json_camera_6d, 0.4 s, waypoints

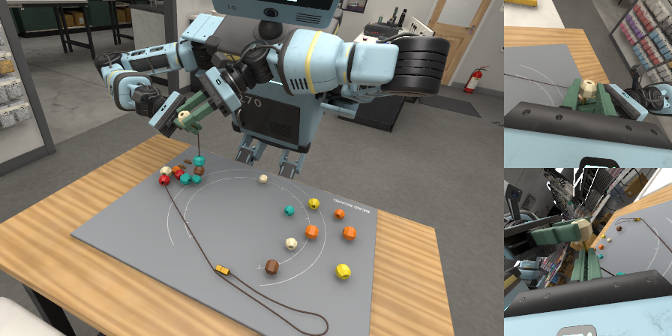R -141 -99 678, 75 44 -50, -57 81 -15, 4. L -154 -121 636, -82 57 6, -46 -72 52, 29. Base. Camera 475, 11 -82 -56
{"right": {"position": [-0.141, -0.099, 0.678], "rotation": [-0.337, -0.401, -0.852, -0.572, 0.806, -0.153], "gripper": 0.004}, "left": {"position": [-0.154, -0.121, 0.636], "rotation": [-0.342, -0.403, -0.849, -0.460, -0.716, 0.525], "gripper": 0.029}, "base": [0.000, 0.000, 0.000]}

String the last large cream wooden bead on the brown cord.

{"right": {"position": [-0.141, -0.099, 0.678], "rotation": [-0.337, -0.402, -0.851, -0.573, 0.805, -0.154], "gripper": 0.000}, "left": {"position": [-0.154, -0.121, 0.636], "rotation": [-0.343, -0.402, -0.849, -0.460, -0.716, 0.525], "gripper": 0.045}, "base": [0.000, 0.000, 0.000]}
